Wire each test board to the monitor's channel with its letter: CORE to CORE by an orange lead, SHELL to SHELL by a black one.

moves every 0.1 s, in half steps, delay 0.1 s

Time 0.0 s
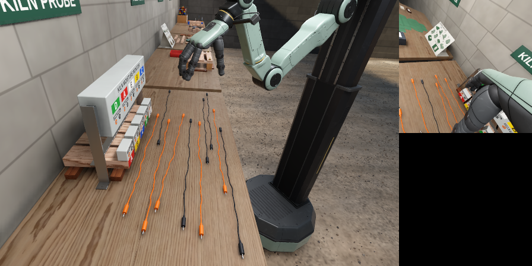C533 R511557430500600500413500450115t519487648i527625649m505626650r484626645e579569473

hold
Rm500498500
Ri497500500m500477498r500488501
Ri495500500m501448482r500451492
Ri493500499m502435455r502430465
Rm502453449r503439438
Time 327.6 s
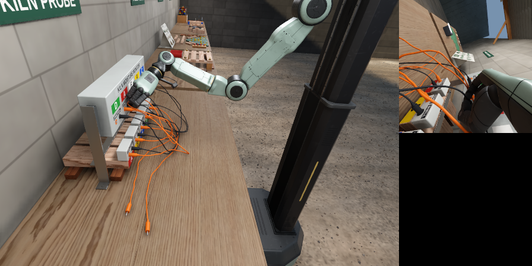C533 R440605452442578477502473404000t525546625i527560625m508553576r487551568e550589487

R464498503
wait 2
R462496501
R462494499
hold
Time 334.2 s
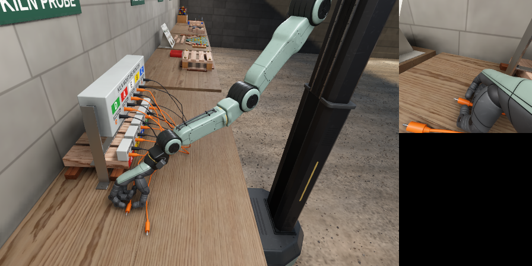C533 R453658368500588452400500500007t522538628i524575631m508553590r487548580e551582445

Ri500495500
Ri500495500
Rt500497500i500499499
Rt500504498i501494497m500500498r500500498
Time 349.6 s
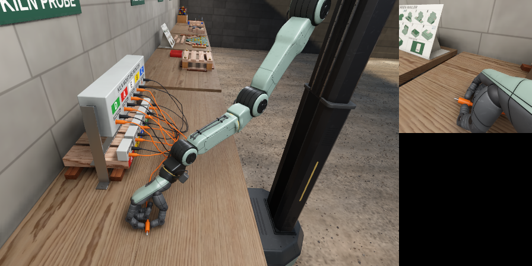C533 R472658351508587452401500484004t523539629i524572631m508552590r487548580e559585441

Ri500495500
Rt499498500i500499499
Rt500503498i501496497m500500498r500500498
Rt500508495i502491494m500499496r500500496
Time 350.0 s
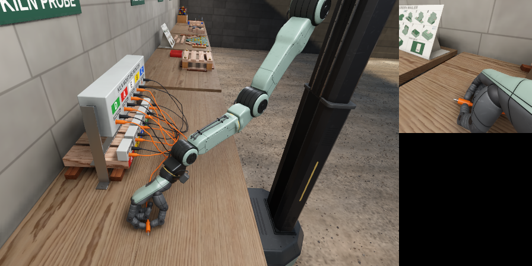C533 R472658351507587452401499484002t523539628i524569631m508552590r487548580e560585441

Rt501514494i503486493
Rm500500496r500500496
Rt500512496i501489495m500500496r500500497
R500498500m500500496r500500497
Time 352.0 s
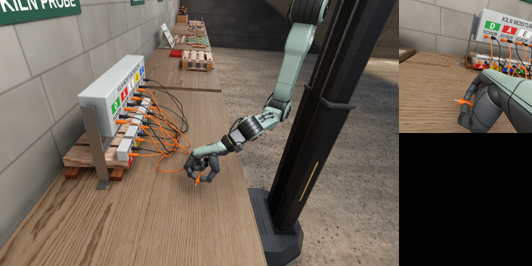C533 R511641391479591465408494538001t522540628i525567630m508554576r487552568e599606472

R522502591506534502500
R508502594506536504500
R502502594506536504500
R500502594506536502500
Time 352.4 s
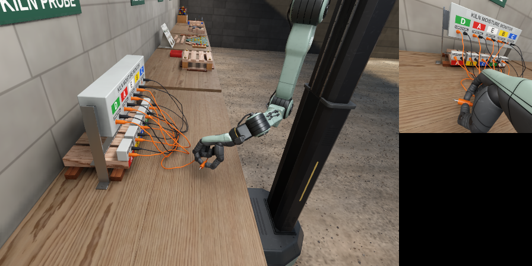C533 R515641411469592474421490560001t522540628i525567630m508554576r487552568e606606481

R499502596506534502500
R499502596506532504500
R499502598506530504500
R497498598506526504500
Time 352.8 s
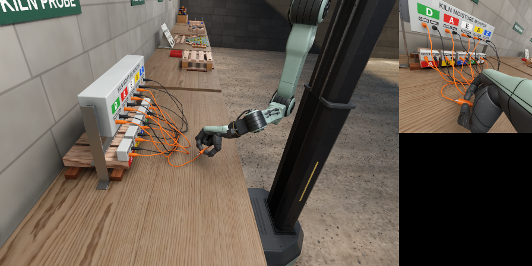C533 R515641433462591485438487578001t522540628i525567630m508554576r487552568e610606487

R488490594504522504500
R474482587504520502500
R456466575504518502500
R444454563504514502500
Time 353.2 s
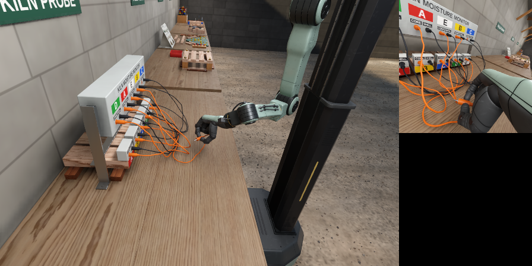C533 R511638453458591494452484586001t522540628i525567630m508554576r487552568e615606490

R435446556504514504500
R431442556504514504500
R430440558502514504500
R432440562502514504500
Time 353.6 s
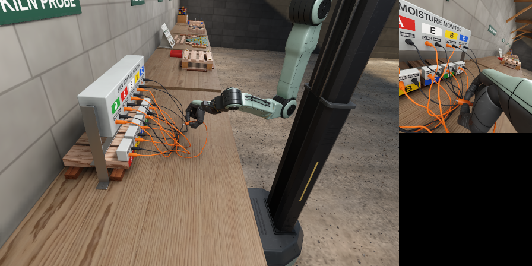C533 R497626466456590499461482590001t522540628i525567630m508554576r487552568e610606484

R432442564504516504500
R434446566504516504500
R436450568504516504500
R438452570504516504500
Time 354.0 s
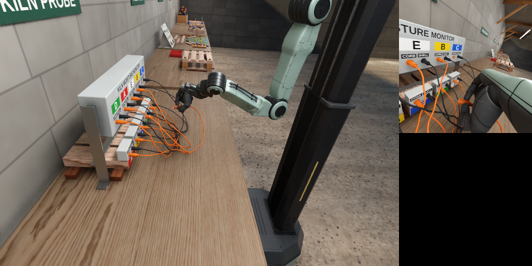C533 R483614481454589505472480594001t522540628i525567630m508554576r487552568e597606478

R440456572504518504500
R440460576504518504500
R438466576504518504500
R438472578504518504500
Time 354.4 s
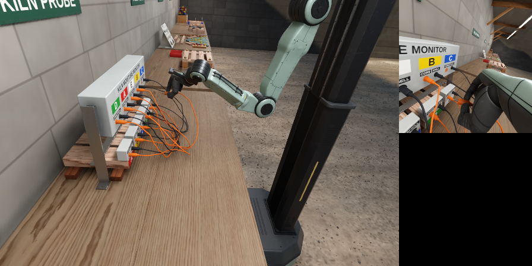C533 R470604497453587513485478596001t522540628i525567630m508554576r487552568e582603476

R438478578502518504500
R436484576502518504500
R436492568504516504500
R441500554504512504500
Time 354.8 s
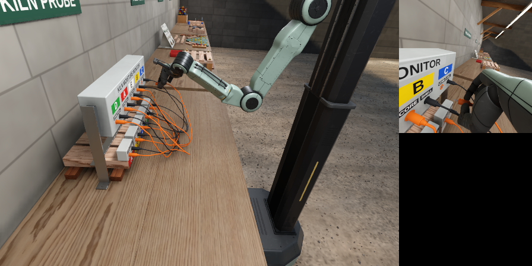C533 R456600514454586521499476597001t522540628i525567630m508554576r487552568e566598478

R447508537502508502500
R457512521
R472510509502502502500
R484508504
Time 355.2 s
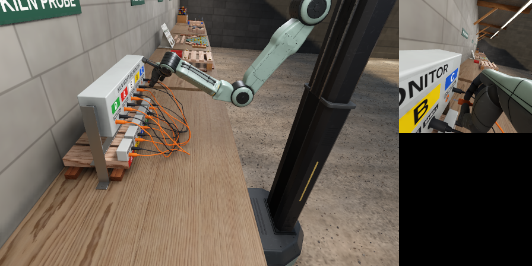C533 R446602522454586524504475597001t522540628i525567630m508554576r487552568e556593480

Rt500509496i501492496
R498500498t500506498i501495498m500500499r500500499
Rt500505498
hold
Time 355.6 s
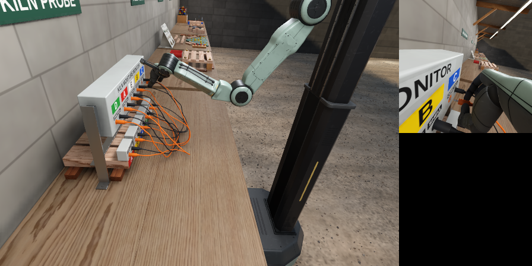C533 R445603522453585525505475597001t522540629i525567630m508554576r487552567e555592480

hold
hold
hold
R496502502494506502500t501506497m500500501r500500501
R492504504490512504500t501507497i501494497
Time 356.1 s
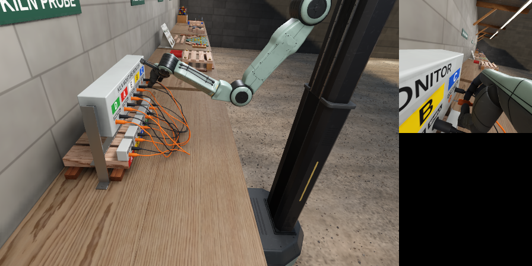C533 R445603522453585524506475597001t522540629i525567631m508554575r487552567e555593480

R490502504494510504500
R488502500i501493497
R488500500
R490498500
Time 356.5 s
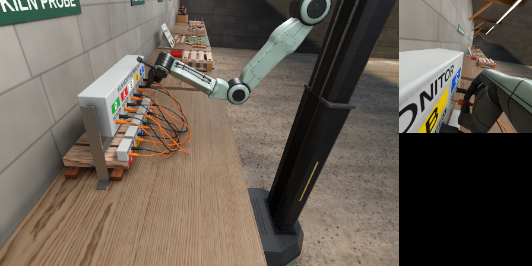C533 R442604522453585524512479597001t522540629i525567631m508554576r487552568e552590481

R494498500
hold
Rt501508497i501493496
Rt502510496i502492495
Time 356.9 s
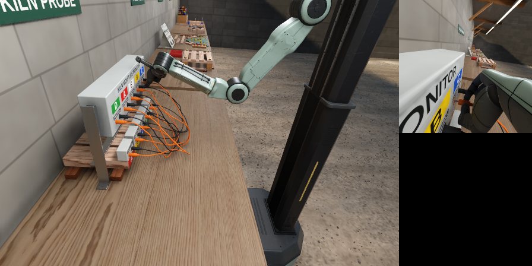C533 R441604522453585524512479597001t521540629i525566631m508554576r487552568e550590481

R498500500t502511495i502490494
Rt502513494i502489494
Rt502516492i502486491
R498500500t504524486i505479485r500499500
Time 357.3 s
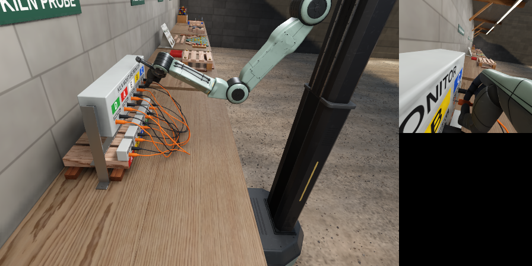C533 R441604522453585524511479597001t521540629i525566630m508554576r487552568e550590481

R496498500t504525485i504477484
R494498498t504526485i503476483
Rt505526485
Rr500501500
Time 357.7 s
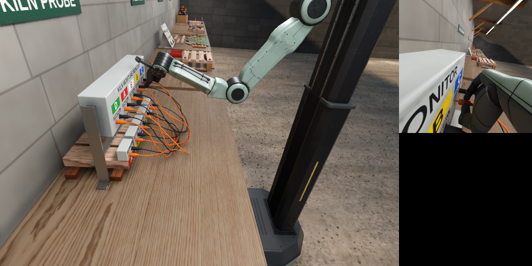C533 R441603522453585524511479597000t521541629i525567631m508554576r487551568e550589480

hold
R494500502
R492500502
R490500502
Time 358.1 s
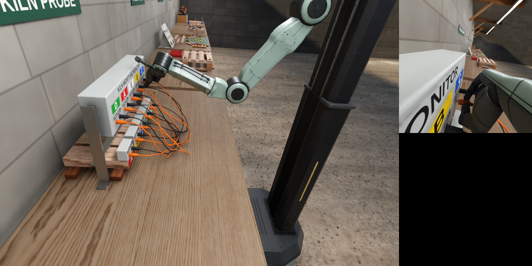C533 R440603522453585524511479597000t521541629i525567631m508554576r487552568e550589480

R490500502
hold
hold
hold
R492500500t503514493i503487492
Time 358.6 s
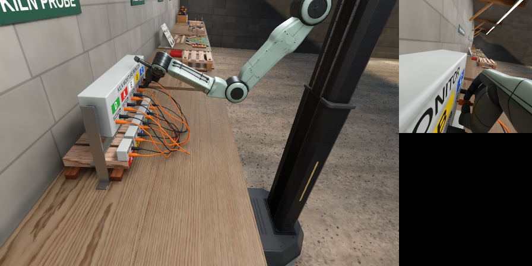C533 R440603522453585524511479597000t520541629i525567631m508554576r487552568e549589480

Rt501500500i500499500
R492502500t500499500i499500500
R496504500t501499500i496501500
R510504500500500498500t501499500i499501500
